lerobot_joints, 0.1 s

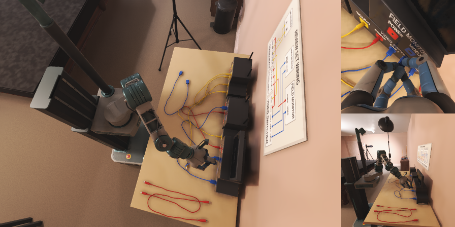R joints -45 101 36 98 -29 16 57, 598 -216 103, 62 -7 -78, -12 -99 0, 0, tips 0 -10 158, 26 0 157, 0 9 157, 9 0 141. Torso joints 572. Base. Camera 506 -336 1064, -13 36 -92, 99 11 -10
{"j1.pos": -45.2, "j2.pos": 100.8, "j3.pos": 35.9, "j4.pos": 98.1, "j5.pos": -29.2, "j6.pos": 16.3, "j7.pos": 56.9, "grip.pos": 0, "thumb_x.pos": 0.0, "thumb_y.pos": -9.8, "thumb_z.pos": 157.9, "index_x.pos": 26.4, "index_y.pos": 0.0, "index_z.pos": 157.2, "middle_x.pos": 0.0, "middle_y.pos": 8.6, "middle_z.pos": 156.6, "ring_x.pos": 9.2, "ring_y.pos": 0.0, "ring_z.pos": 141.5, "t1.pos": 572.0, "forward.pos": 0.0, "left.pos": 0.0, "turn_left.pos": 0.0}

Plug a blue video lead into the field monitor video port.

{"j1.pos": -45.3, "j2.pos": 101.2, "j3.pos": 36.1, "j4.pos": 98.3, "j5.pos": -29.7, "j6.pos": 15.5, "j7.pos": 56.3, "grip.pos": 0, "thumb_x.pos": 0.0, "thumb_y.pos": -6.8, "thumb_z.pos": 156.5, "index_x.pos": 25.2, "index_y.pos": 0.0, "index_z.pos": 156.8, "middle_x.pos": 0.0, "middle_y.pos": 1.3, "middle_z.pos": 152.6, "ring_x.pos": 7.0, "ring_y.pos": 0.0, "ring_z.pos": 143.4, "t1.pos": 572.0, "forward.pos": 0.0, "left.pos": 0.0, "turn_left.pos": 0.0}
